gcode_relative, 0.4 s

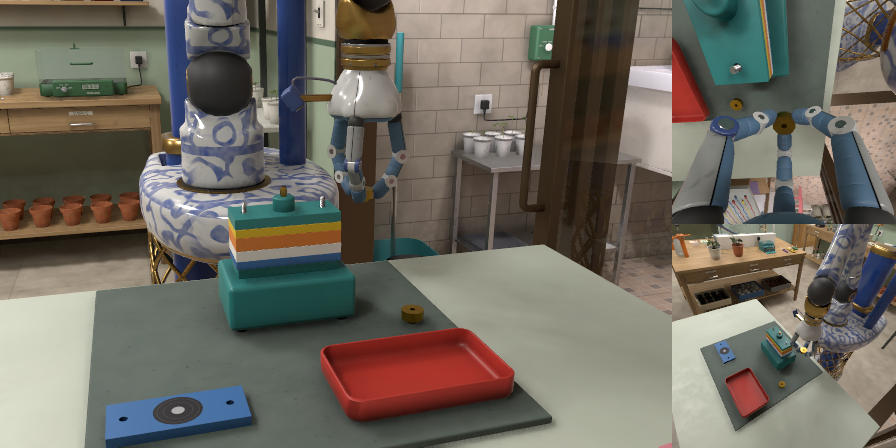R 417 125 146, 0 0 -100, -83 56 0, 21, tips 0 -18 146, 17 9 146, -15 10 146. Base. Camera 1204 -159 365, -91 29 -30, 30 95 1

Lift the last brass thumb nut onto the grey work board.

G91 G1 X-17.6 Y30.1 Z-80.2 A0.0 B0.1 C-7.1 S6.1
M100 (index) 1.4 0.0 0.2
M100 (middle) -1.1 -0.5 -1.1
